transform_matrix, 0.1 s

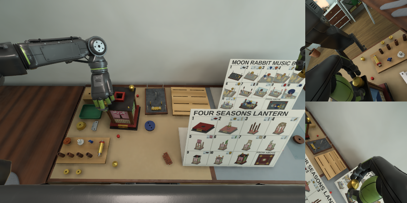R 352 -396 455, 0 0 -100, 92 40 0, 18, tips 16 28 124, 24 61 125, 6 61 125, -10 43 56, -22 42 51. L 411 204 214, 0 -1 -100, 99 11 0, 32, tips 15 -23 124, 24 -70 125, 7 -70 125, -10 -40 66, -21 -39 59. Base. Head 0 55. Camera 95 -2 679, 57 0 -82, 0 -100 0
right matrix: -0.403 0.915 0.002 0.352 0.915 0.403 0.001 -0.396 0.000 0.002 -1.000 0.455; gripper: 0.018; thumb: 0.016 0.028 0.124; index: 0.024 0.061 0.125; middle: 0.006 0.061 0.125; ring: -0.010 0.043 0.056; little: -0.022 0.042 0.051
left matrix: -0.105 0.994 0.001 0.411 0.994 0.105 -0.011 0.204 -0.012 0.000 -1.000 0.214; gripper: 0.032; thumb: 0.015 -0.023 0.124; index: 0.024 -0.070 0.125; middle: 0.007 -0.070 0.125; ring: -0.010 -0.040 0.066; little: -0.021 -0.039 0.059
base: 0.000 0.000 0.000
head: 0.001 0.960

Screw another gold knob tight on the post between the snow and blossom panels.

right gripper: 0.003; thumb: 0.017 0.040 0.121; index: 0.023 0.056 0.124; middle: 0.006 0.055 0.123; little: -0.021 0.041 0.052
left matrix: -0.106 0.994 0.000 0.409 0.994 0.106 0.003 0.204 0.003 0.000 -1.000 0.215; gripper: 0.024; thumb: 0.015 -0.027 0.124; index: 0.024 -0.068 0.125; middle: 0.006 -0.067 0.125; little: -0.021 -0.040 0.059
head: -0.002 0.958
